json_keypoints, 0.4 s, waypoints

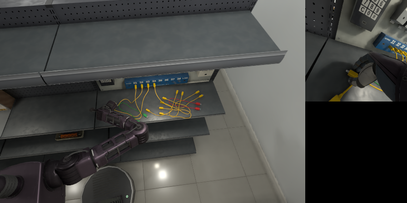R 464 -303 1069, 21 16 -96, 79 -61 7, 25, tips 13 20 104, 18 58 106, 3 58 105, -11 58 102, -23 60 92. Base. Camera -89 -457 2001, 48 -13 -87, -28 -96 -1
{"arm": {"points": [438.6, -323.0, 1184.6, 446.5, -289.6, 1067.4, 481.9, -317.3, 1070.6], "thumb": [12.8, 20.5, 104.4], "index": [18.0, 58.3, 105.7], "middle": [3.2, 58.2, 105.2], "ring": [-10.7, 58.2, 101.7], "little": [-23.4, 59.6, 92.2]}, "base": [0.0, 0.0, 0.000]}

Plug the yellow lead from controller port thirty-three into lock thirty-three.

{"arm": {"points": [439.6, -322.0, 1179.1, 448.3, -289.2, 1062.0, 482.2, -315.7, 1065.0], "thumb": [12.7, 23.1, 104.4], "index": [18.0, 55.2, 105.7], "middle": [3.2, 55.6, 105.1], "ring": [-10.7, 56.2, 101.7], "little": [-23.3, 57.1, 92.2]}}
